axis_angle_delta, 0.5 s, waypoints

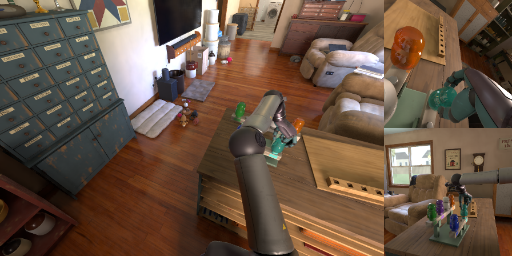R 662 -15 166, 1 -1 -100, -33 -95 1, 45, tips 14 16 124, 24 75 125, 6 78 126, -10 43 56, -22 42 51. Base. Camera 20 188 735, 66 30 -69, 41 -91 0

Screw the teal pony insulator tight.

position: -0.2 0.0 0.0; rotation: 0.00 0.01 1.00 59.7; gripper: 5.0; thumb: 0.0 -0.3 0.0; index: -0.1 0.3 0.0; middle: 0.0 0.1 0.0; ring: 0.0 0.0 0.0; little: 0.1 -0.1 0.1
base: 0.0 0.0 0.0
